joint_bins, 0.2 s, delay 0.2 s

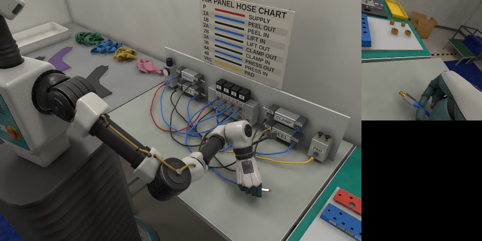R joints -5 54 86 25 -108 150, 256 -645 27, 10 -18 -98, -88 -48 0, 0, tips 17 34 107, 19 50 108, 7 44 64, -9 41 57, -21 41 51. Torso joints 359. Base. Camera -373 -759 854, 66 41 -63, 48 -87 -7

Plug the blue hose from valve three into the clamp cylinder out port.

132 132 133 126 124 119 1 128 128 128 128 128 128 128 128 128 128 129 127 128 129 128 128 128 128 128
